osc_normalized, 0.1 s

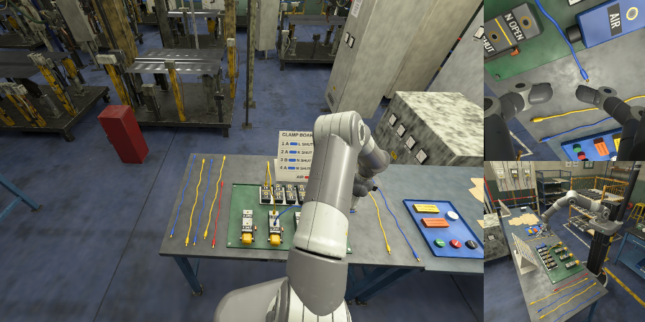R 463 -486 153, 1 -5 -100, 77 -64 4, 27, tips 0 -27 158, 30 122 159, 0 24 160, -30 123 159. Base. Head -13 45. Camera 19 138 995, 69 -16 -71, -22 -97 0

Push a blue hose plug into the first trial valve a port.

[0.006, -0.076, -0.082, -0.018, 0.018, 0.116, 0.64, 0.000, 0.000, 0.000, 0.000, 0.000, 0.000, 0.000, 0.000, 0.000, 0.000, 0.000, 0.000, 0.000, 0.000, 0.000, 0.000, 0.000]
